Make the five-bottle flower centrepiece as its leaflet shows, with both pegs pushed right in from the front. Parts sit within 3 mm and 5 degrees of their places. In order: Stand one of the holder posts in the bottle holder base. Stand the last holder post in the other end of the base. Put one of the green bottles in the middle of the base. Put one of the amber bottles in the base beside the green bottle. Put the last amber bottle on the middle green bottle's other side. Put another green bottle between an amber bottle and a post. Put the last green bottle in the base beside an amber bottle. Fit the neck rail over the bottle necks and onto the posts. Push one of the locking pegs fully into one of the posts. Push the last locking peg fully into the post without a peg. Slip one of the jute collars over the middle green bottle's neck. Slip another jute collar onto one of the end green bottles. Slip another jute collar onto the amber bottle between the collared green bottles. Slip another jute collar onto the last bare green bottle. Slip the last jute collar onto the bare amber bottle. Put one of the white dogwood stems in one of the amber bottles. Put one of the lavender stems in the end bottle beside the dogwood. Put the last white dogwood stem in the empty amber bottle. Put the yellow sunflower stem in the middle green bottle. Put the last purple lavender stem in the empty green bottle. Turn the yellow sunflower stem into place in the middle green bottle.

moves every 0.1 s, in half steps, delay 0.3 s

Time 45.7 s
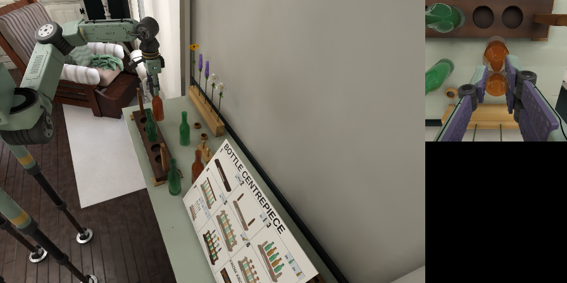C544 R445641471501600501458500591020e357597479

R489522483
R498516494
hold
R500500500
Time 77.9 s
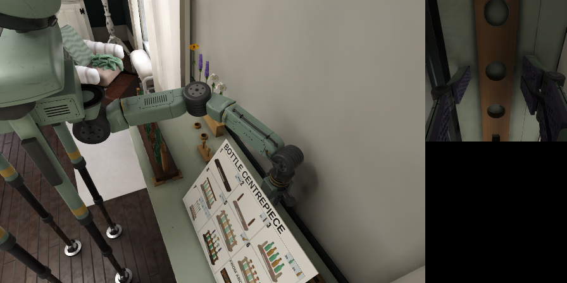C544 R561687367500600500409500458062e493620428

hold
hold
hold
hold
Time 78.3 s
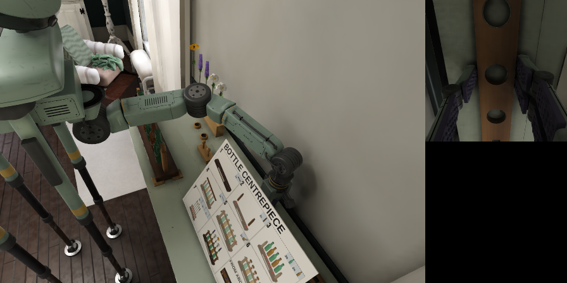C544 R561689367500600500409500458043e494621428

R498478502
R493456509500500500490e493468509
R480434525
R467422544
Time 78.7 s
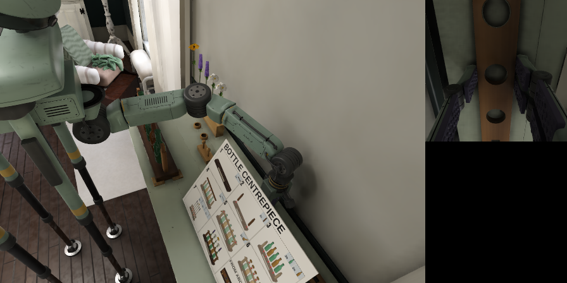C544 R561689367500600500409500458043e494621428

R458420559
R450422566
R449426568e453452569
R449428568e448452564
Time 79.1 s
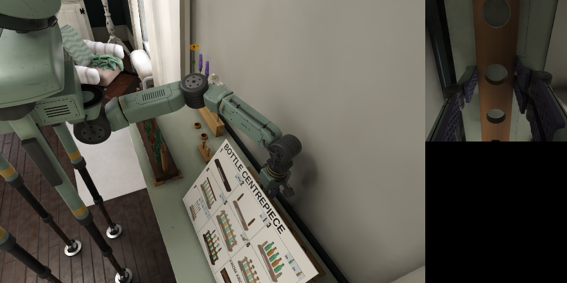C544 R557677372501600500409501458043e490613434

R449426570e446456560
R449426570e444460556
R449424570e440460554
R447426570e439464550
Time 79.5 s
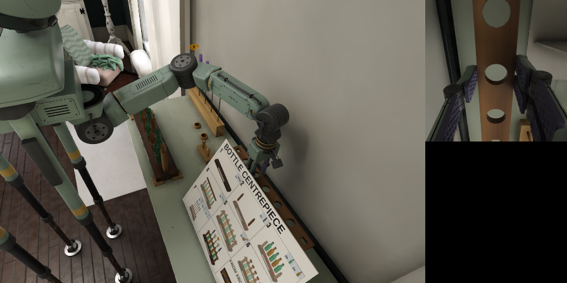C544 R548663385501600500409501458043e480603449

R449426570e437466547
R449424570e435468543
R449424570e435470539
R449428568e436474535
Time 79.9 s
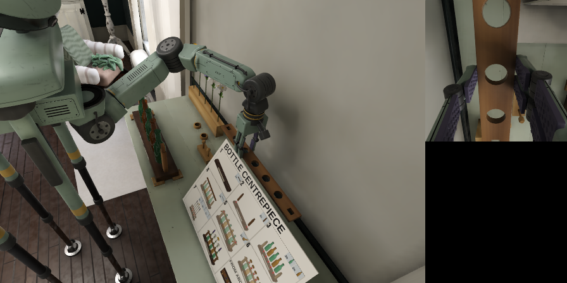C544 R535646401501600500409501458043e468595460

R447426570e434476531
R447426568e436480527
R444430566e438482524
R442440558e439484522
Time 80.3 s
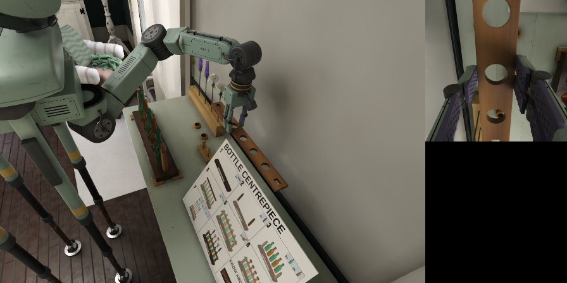C544 R525631415501600500409501458043e454588469

R437458545
R430476533
R423500515
R420518498
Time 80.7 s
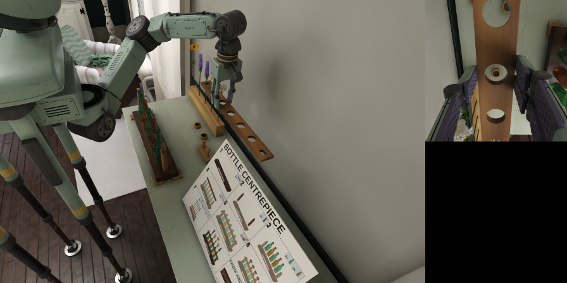C544 R513617428500600500409500458043e440584474

R417538482
R420550472
R430550471e455516517
R442542472
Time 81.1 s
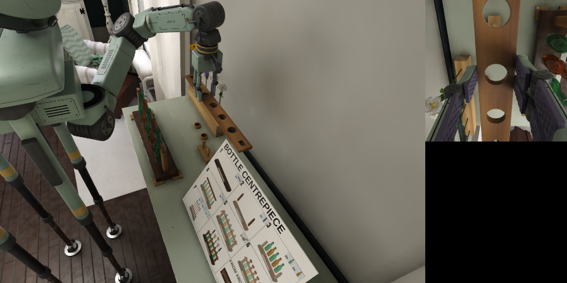C544 R497616432501600501409501458043e427585480

R454532479
R469524486
R483512493
R496504496
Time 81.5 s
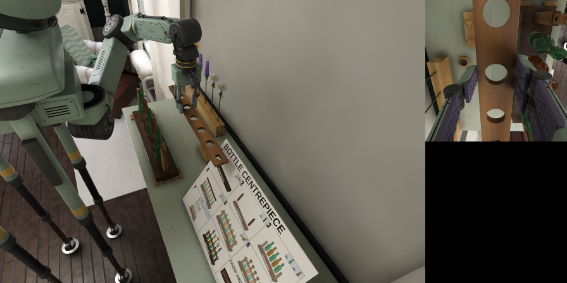C544 R482626426500600501409501458043e417589484

hold
hold
B499501500
B493505500
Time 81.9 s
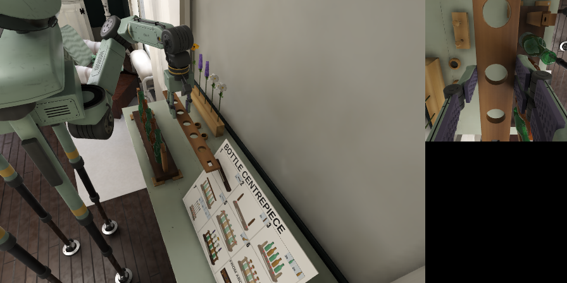C544 R478629424500600500409500458043e415590485

B484512500
B472521500
B462529500
B456534500
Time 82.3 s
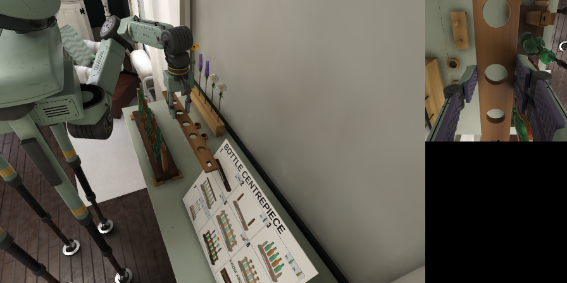C544 R476629425499600500409500458043e414590485

R498498500 B453537500
B453537500
B456534500
B462529500
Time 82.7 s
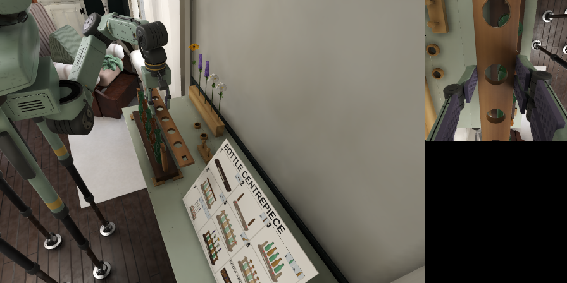C544 R456629429500600500409500458043e396590489

B473521500
B483514500
hold
hold
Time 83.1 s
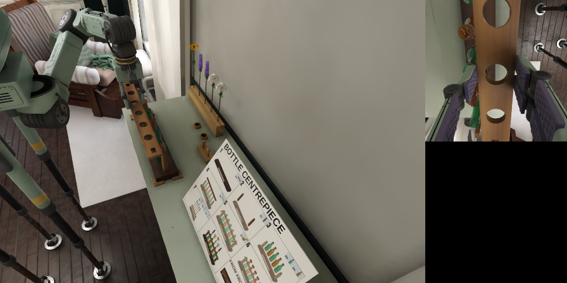C544 R434629435500600500409500458043e373590495

hold
hold
hold
hold
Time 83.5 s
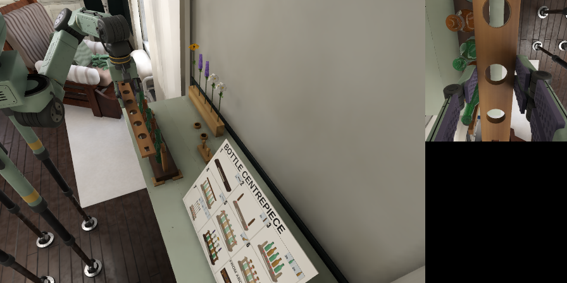C544 R431629435500600500409500458043e368590496

hold
R503504518
R509508539
R515516565
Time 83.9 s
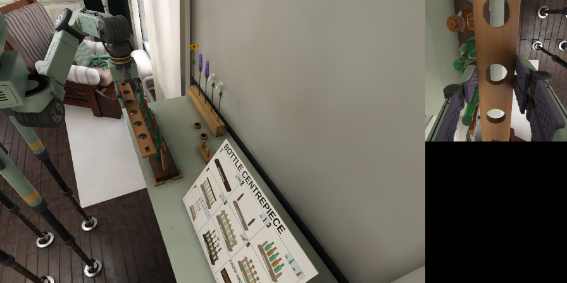C544 R431629435500600500409500458043e368590496

R517520577
R515520577
R515520569
R512522555
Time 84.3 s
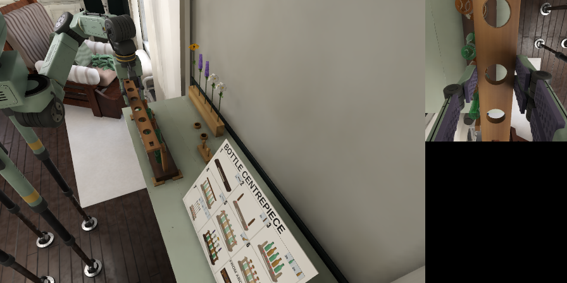C544 R433631445500600500409499458043e366594499

R509526539e478504502
R506526522e478488496
R503524510e482488495
R500516502e490494499
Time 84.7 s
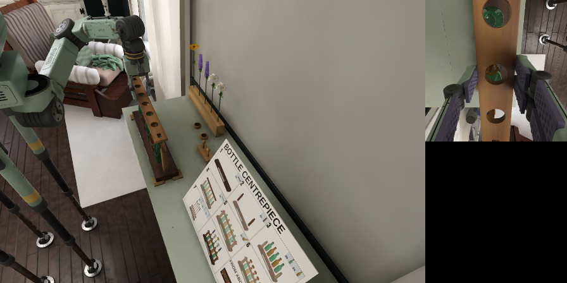C544 R436636459500600500409499458043e362601502

hold
hold
hold
hold
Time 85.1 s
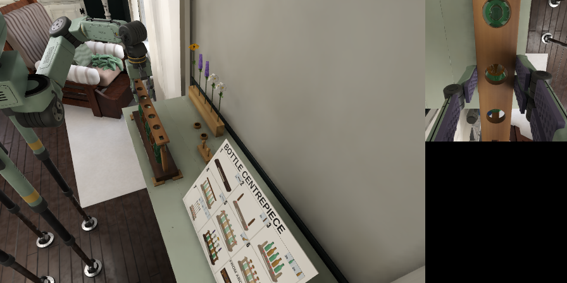C544 R436641461500600500409500458043e358599501

hold
R502498502
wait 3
R500504498498500498500
R500510498496500498500
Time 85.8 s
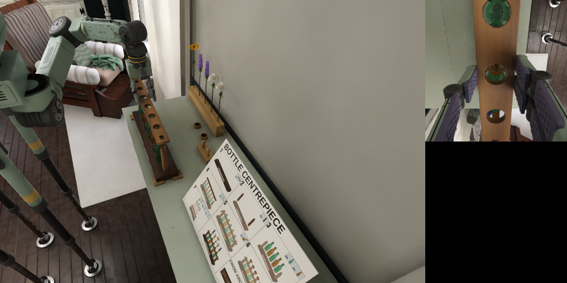C544 R437640461500600500409500458043e358599501

R500514498496500498500
R502516500
R502516500
R500516500
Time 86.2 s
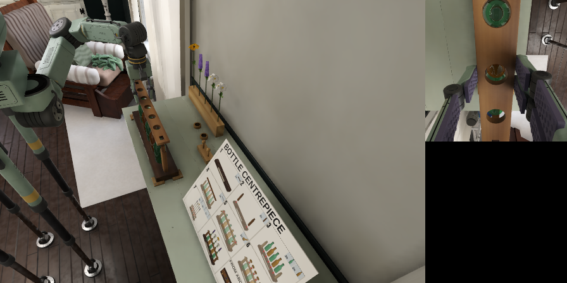C544 R437642460500600499409500458043e358600502

R498512500
R498506500
R500502500
hold
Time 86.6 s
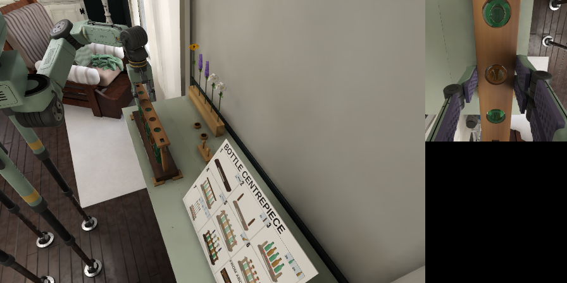C544 R437645460501600498409500458043e358602502

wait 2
R500500500
R500504500
R500508500
R500508498
R498504498
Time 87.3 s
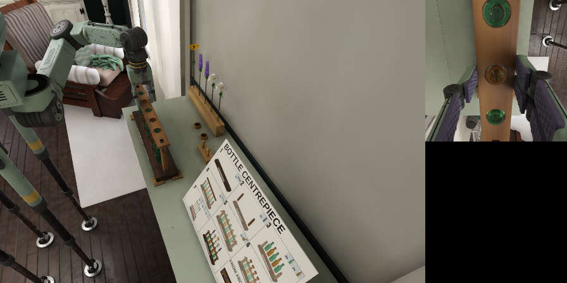C544 R437646461501600498409500458043e358603503

hold
hold
hold
hold
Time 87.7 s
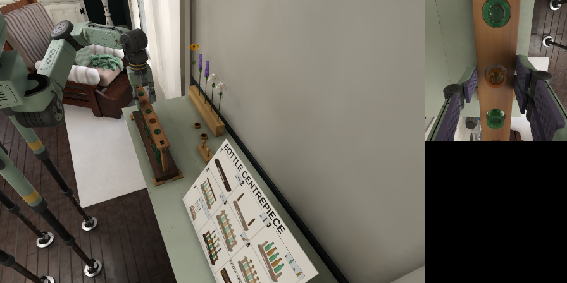C544 R437647460501600498409500458043e358603503

R500502500
R500506500
R500508500
R500506500
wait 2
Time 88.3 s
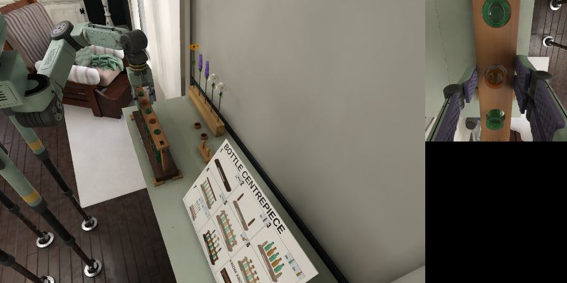C544 R436648460501600498409500458043e357604503

hold
R500506500
R500514500
R500520500502500502500
R500518500
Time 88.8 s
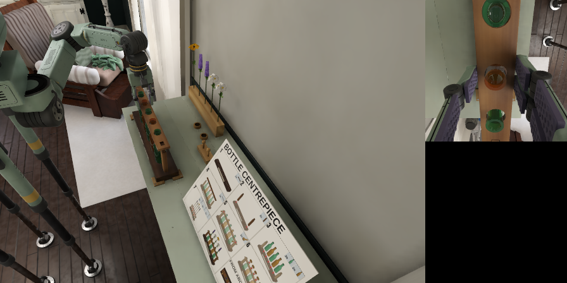C544 R436649460501600498409500458043e357604503

R500514500
R500510500500500500516
hold
R502502500
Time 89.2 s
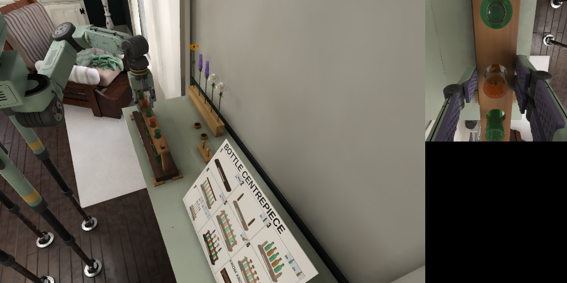C544 R436652460500600499409500458043e358605503

hold
hold
hold
hold
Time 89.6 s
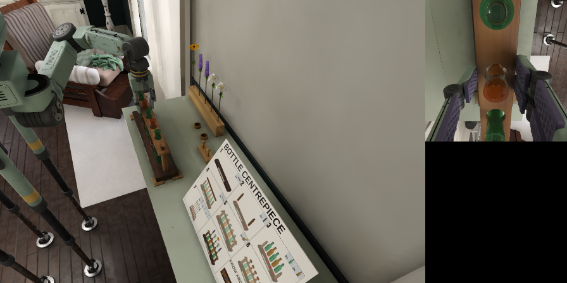C544 R437654460500600500409500458044e358606504

hold
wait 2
R500480500
R500458500
R502442502
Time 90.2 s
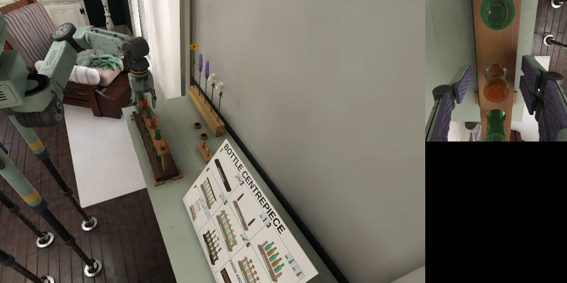C544 R437654460500600499409500458059e358606504

R510438503500500500476e509468487
R529442512e523468486
R548454521e541474487
R559472516
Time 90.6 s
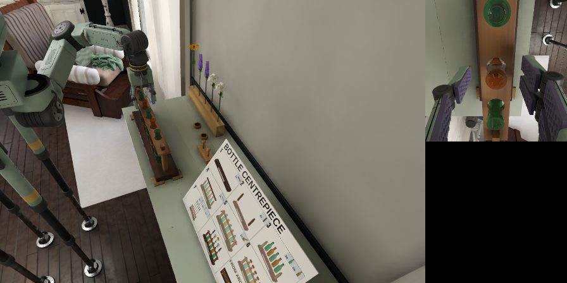C544 R437648460500600499409500458060e359603503

R564490504
R573508485
R578522468
R581534454
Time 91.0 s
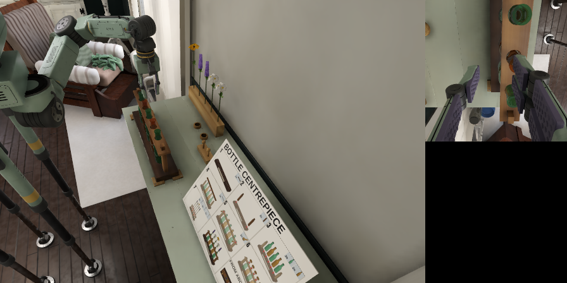C544 R444637463500600499409499458040e366597500

R580540446
R582544440e588504470
R582546438
R580546438502500498500
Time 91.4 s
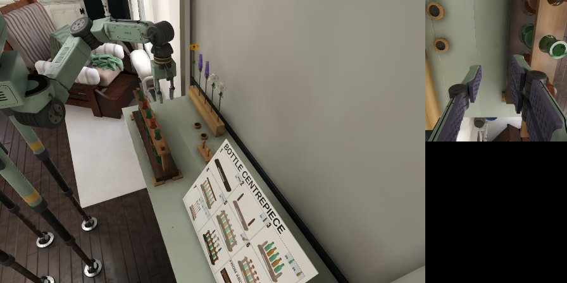C544 R461640458499600499409499458036e382597497

R580546438
R580546438
R580546438e579522450
R578546440e574522447
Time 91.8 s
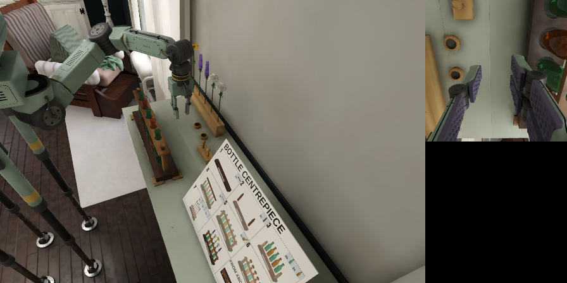C544 R476648447499600499409499458036e401599490

R574544445e568524445
R563546451e557526452
R548546463
R527540478
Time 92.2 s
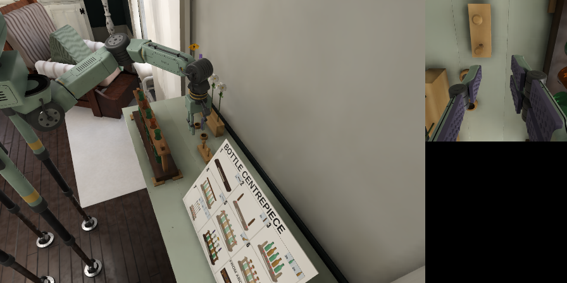C544 R495658433499600500409499458036e418604480

R511532489
R504520498
hold
hold
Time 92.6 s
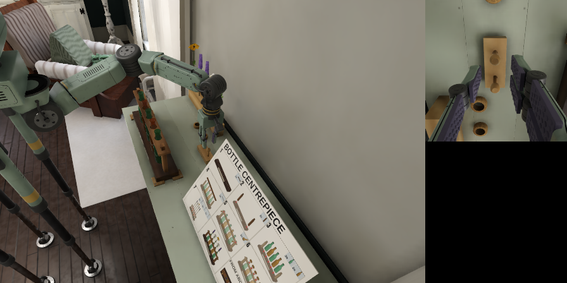C544 R505666425499600500409499458036e428610471

hold
R500516500
R500530500
R500534500
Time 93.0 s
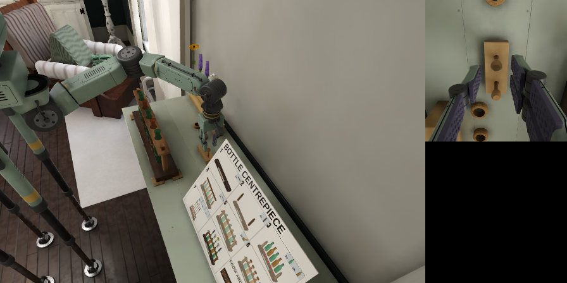C544 R506670425500600500409500458036e429611471

R500526500500500500473
R500516500
R500508500
hold
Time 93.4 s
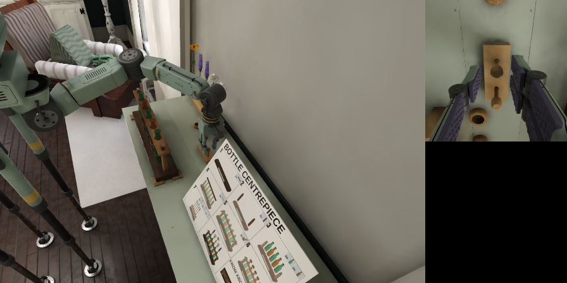C544 R506675425500600500409500458036e429613472

hold
hold
hold
hold
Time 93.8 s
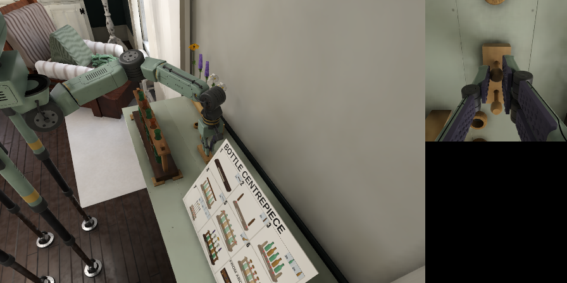C544 R506677425500600500409500458014e429615472

R500478500502504500500
R500454500504510498500e496470494
R502436500509536491500e492458495
R502432502515562489500e486456497
